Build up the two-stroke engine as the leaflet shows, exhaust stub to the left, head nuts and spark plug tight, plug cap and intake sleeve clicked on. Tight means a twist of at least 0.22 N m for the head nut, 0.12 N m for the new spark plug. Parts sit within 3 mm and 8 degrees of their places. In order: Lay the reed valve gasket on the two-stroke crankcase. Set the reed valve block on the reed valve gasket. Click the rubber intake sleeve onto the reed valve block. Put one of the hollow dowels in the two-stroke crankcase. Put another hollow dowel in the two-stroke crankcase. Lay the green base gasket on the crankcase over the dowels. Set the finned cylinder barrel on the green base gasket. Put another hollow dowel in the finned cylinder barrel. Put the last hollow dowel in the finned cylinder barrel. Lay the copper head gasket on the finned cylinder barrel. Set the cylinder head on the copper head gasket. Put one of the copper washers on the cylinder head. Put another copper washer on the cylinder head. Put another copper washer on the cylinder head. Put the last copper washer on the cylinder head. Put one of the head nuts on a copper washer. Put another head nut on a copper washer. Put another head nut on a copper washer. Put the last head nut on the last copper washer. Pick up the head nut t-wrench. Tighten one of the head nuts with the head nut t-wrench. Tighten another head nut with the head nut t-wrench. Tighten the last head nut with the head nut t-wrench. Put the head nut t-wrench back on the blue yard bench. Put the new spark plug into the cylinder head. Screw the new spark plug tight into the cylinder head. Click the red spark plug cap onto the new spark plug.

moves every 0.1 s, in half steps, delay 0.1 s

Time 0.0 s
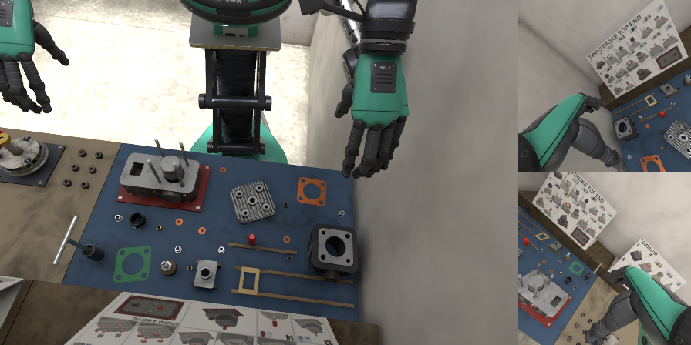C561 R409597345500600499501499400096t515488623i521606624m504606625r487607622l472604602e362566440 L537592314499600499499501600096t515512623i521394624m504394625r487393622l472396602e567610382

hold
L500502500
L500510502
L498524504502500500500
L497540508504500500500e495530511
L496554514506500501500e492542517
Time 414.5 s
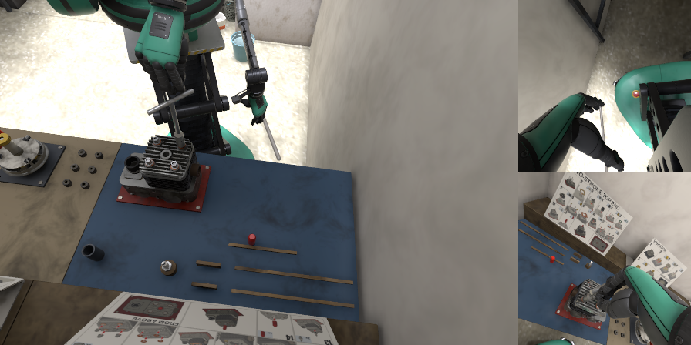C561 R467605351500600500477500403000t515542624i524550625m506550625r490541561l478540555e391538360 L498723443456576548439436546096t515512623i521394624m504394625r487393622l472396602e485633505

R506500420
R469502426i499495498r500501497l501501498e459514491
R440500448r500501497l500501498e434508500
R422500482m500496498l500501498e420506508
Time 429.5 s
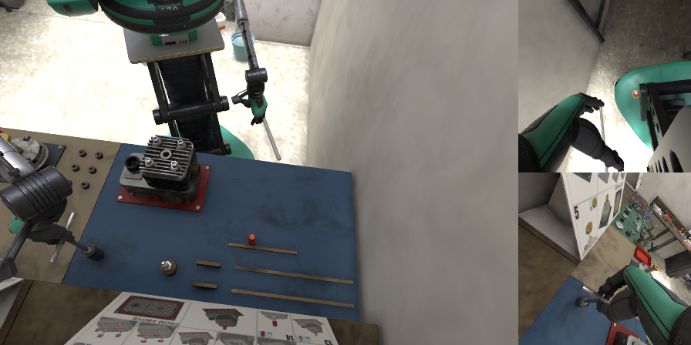C561 R407646287515599499402515512001t515536624i524553626m506552626r490542557l478541552e373570347 L497723443456576548439436546096t515512623i521394624m504394625r487393622l472396602e485633505

R500510500
R500508500
R500506500
R500504500
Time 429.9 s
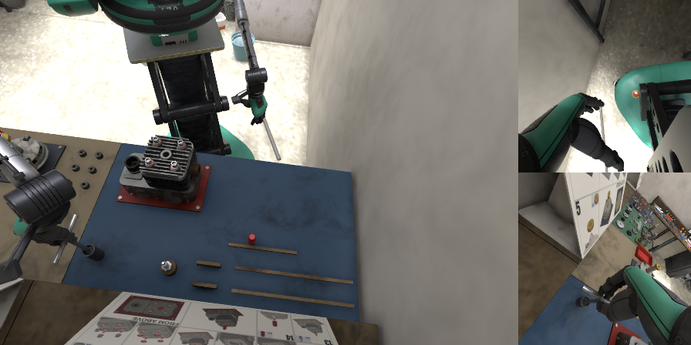C561 R407648287515599499402515512001t515536624i524553626m506552626r490542557l478541552e374571347 L497723443456576548439436546096t515512623i521394624m504394625r487393622l472396602e485633505

hold
hold
R500500502t500507498m500496498
Rt500503499i499498499m500498499
Rt500499500i500501500m500501500
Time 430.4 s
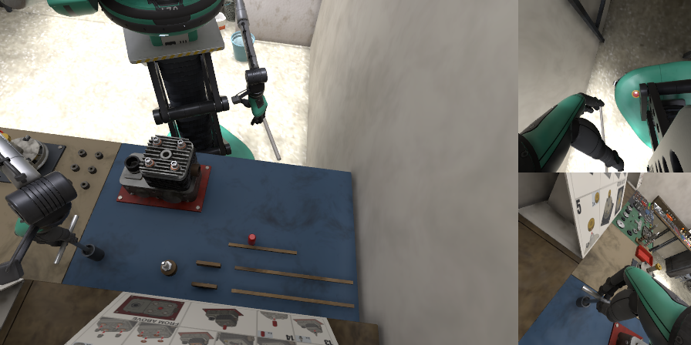C561 R407649287515599499402515512002t515536624i524553626m506553626r490542557l478541552e374571347 L497723443456576548439436546096t515512623i521394624m504394625r487393622l472396602e485633505

R500498500t500499500
Rt500498500i500502500m500502500
R500498500t500498500i500502500m500502500
Rt500496500i500504500m500504500
Rt500492500i500511500m500511500r500499504l500499502
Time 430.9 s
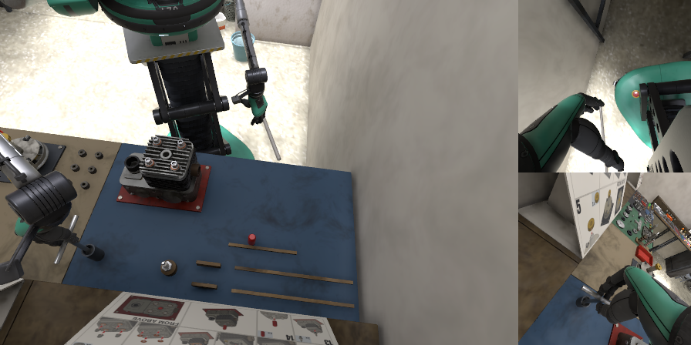C561 R407648287515599499402515512008t514532625i524556626m506556626r490542557l478541552e374571347 L497723443456576548439436546096t515512623i521394624m504394625r487393622l472396602e485633505

Ri500511500l501497503
Rt501497500l501498504
Ri500503500r500500502
Rr500500502
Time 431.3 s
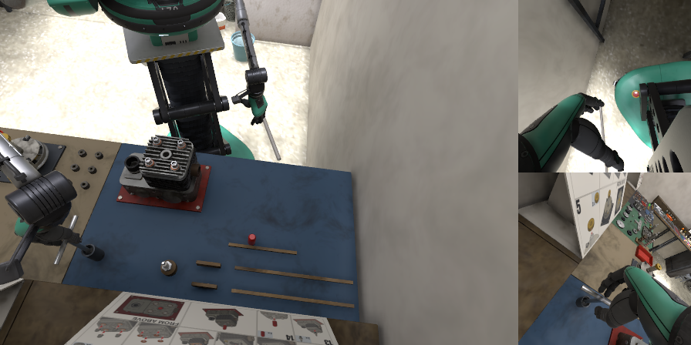C561 R407648287515599499402515512024t515527625i524566626m506566626r490541562l479539556e374571347 L497723443456576548439436546096t515512623i521394624m504394625r487393622l472396602e485633505

Rr500500502l500500502
Rr500500502
Rr500500502l500500502
Rr500500502
Rl501500501
Rr500499501
R500492500
R500480500
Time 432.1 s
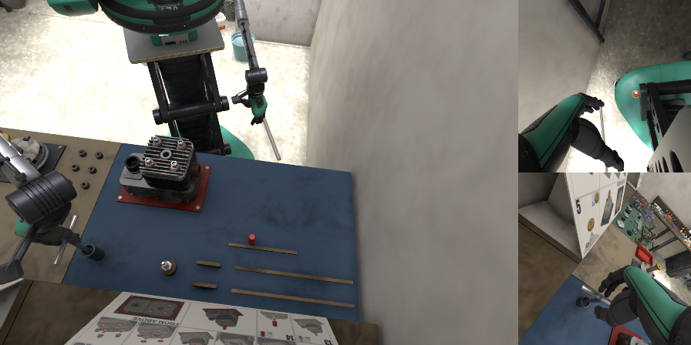C561 R407648287515599499402515512024t515527625i524566625m506566626r490540566l479539559e374571347 L497723443456576548439436546096t515512623i521394624m504394625r487393622l472396602e485633505

R500468500
R500464500
R500474502
R500488502
